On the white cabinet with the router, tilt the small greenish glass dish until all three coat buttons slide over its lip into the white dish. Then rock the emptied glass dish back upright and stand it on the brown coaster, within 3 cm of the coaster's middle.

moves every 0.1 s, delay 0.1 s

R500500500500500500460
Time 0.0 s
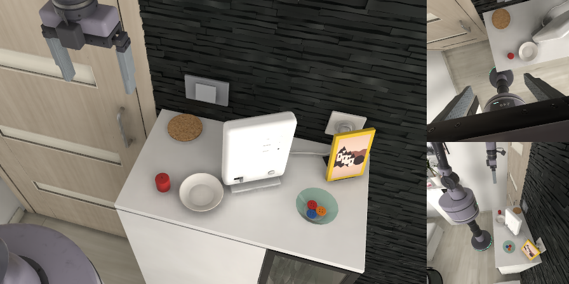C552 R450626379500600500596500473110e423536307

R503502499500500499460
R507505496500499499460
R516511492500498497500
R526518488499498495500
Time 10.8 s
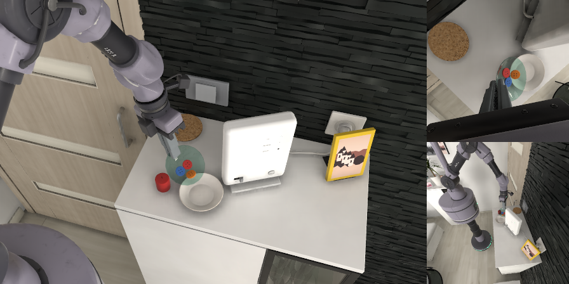C552 R478694389518598495573483434004e445563350

R501499500501500501500
R501498499503500503500
R502496497506500506500
R502495496509500508500
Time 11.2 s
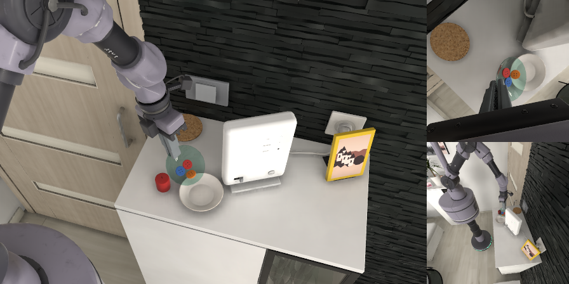C552 R478694389515599498573488433004e446562349

R503495494511500510500
R505494494513500511500
R507494493514500512500
R507494492514500512500
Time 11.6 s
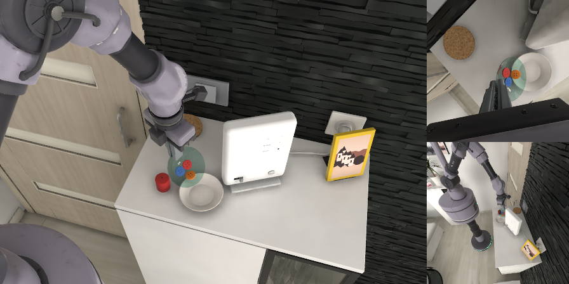C552 R480691387499599515573511433004e452559341

R507495492514500512500
R507496493514500512500
R508497493515500512500
R508497492515500512500
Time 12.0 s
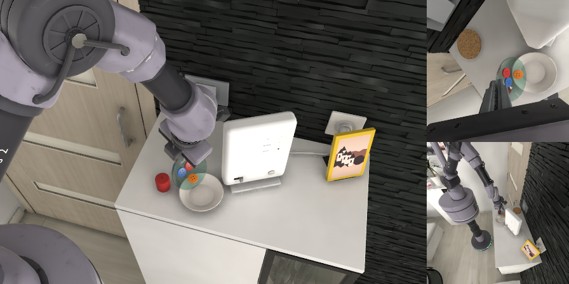C552 R483689383482592535569537438004e462559333

R508497491514500512500
R508497491514500512500
R508497491515500513500
R508497491515500512500
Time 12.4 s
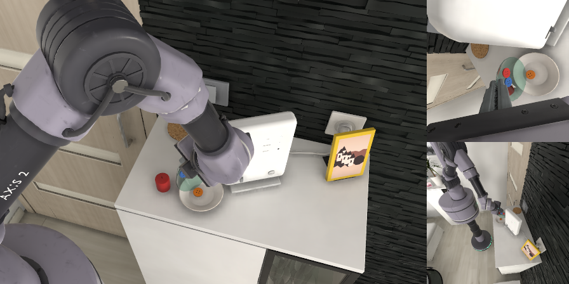C552 R486688380467577554560561449004e474564325

R507498491514500512500
R506498492514500512500
R506499494514500512500
R505500494514500512500
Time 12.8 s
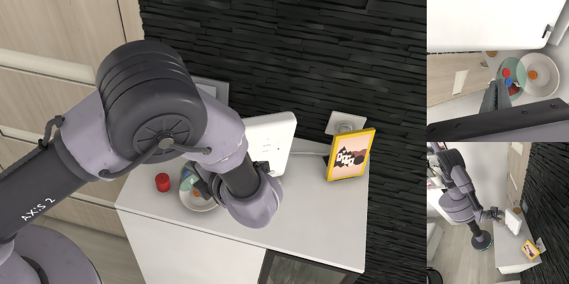C552 R489687376454557568547581464004e486575318

R504501495513501511500
R503502496511501510500
R501502497508500507500
R501501498505500504500
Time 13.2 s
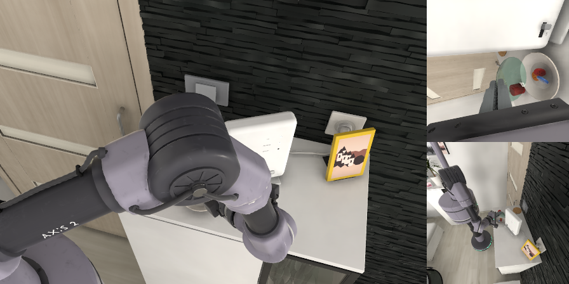C552 R491687374447536577533592479004e495588314

hold
hold
hold
R496497499499500499500
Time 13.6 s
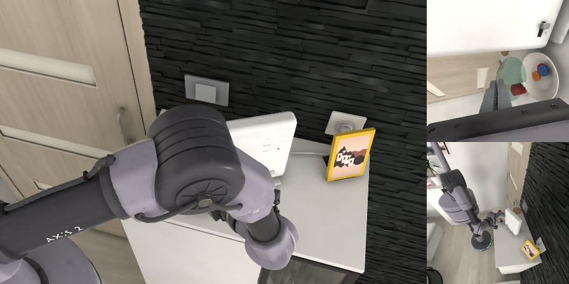C552 R491687374447533578531593482004e496592313

R491494498498499498500
R488492500494497495500
R487492503491496492500
R486494507489495490500
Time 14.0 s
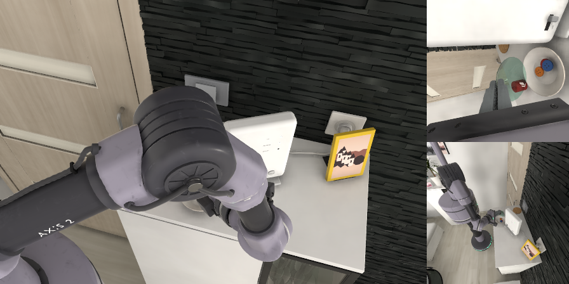C552 R487685373447541574537590477004e494586313

R487496510488494489500
R488497511487493488500
R488498512487493487500
R489499513488493487500
